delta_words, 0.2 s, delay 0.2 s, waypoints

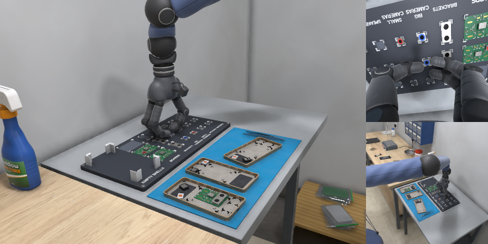R -60 391 918, 1 100 0, -73 1 -68, 12, tips 0 -18 158, 15 17 160, -15 16 160. Base. Camera 407, -1 36 93, 100 4 0

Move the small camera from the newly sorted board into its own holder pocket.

R left 5 up 20 near 5 close 4t500502499i500498499m500499500 B500500500
